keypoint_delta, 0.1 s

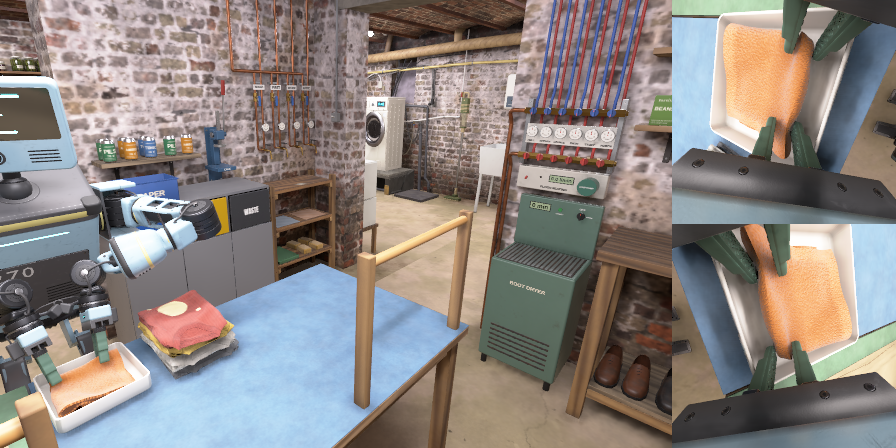R -638 619 724, 43 88 -21, 66 -46 -59, 23. L -569 618 798, 24 87 -42, -66 47 59, 23. Base. Camera 1478, 0 32 95, 100 -1 0

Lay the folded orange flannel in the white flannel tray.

R493482505496502505503498498 L493482506495504504502500498 B500500500
